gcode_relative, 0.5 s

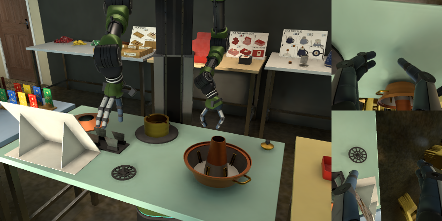R 756 -164 300, 28 -10 -95, 93 -20 29, 126, tips 0 -75 146, 12 74 147, -12 74 147. L 308 225 78, 21 -8 -97, 34 94 0, 48, tips 0 33 146, 12 -32 146, -12 -32 147. Base. Camera 1655 115 736, -91 -9 -40, -9 100 -1

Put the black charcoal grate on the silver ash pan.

T1 G91 G1 X-2.8 Y-3.0 Z0.1 A0.0 B0.1 C0.0 S126.1
T2 G91 G1 X-0.9 Y-1.2 Z0.7 A0.0 B0.0 C0.0 S47.9
M100 (base) 20.7 22.6 1.9
